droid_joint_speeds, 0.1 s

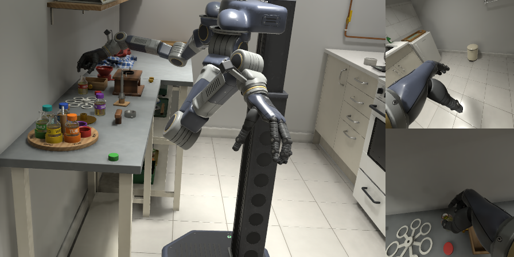R joints 59 65 -55 45 93 -57 1, 648 -446 109, 26 67 -69, 93 -36 0, 23, tips 15 20 124, 15 73 126, 6 43 74, -10 40 66, -21 39 59. L joints 51 43 49 119 -30 -93 13, 63 644 185, 24 34 -91, 64 -76 -12, 96, tips 15 12 123, 21 -106 124, 4 -106 125, -13 -107 122, -28 -104 102. Torso joints 589. Base. Camera 289 1512 546, -8 -94 -34, -100 6 7

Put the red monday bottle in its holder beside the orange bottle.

[-0.06, -0.11, 0.02, -0.07, -0.01, 0.06, -0.07, 0.77, -0.001, 0.026, 0.000, 0.000, -0.034, -0.005, 0.000, 0.000, 0.000, 0.000, 0.000, 0.000, 0.000, 0.000, 0.000, 0.00, 0.00, 0.00, 0.00, 0.00, 0.00, 0.00, 0.00, 0.000, 0.000, 0.000, 0.000, 0.000, 0.000, 0.000, 0.000, 0.000, 0.000, 0.000, 0.000, 0.000, 0.000, 0.000, 0.000, 0.000, 0.000, 0.00]
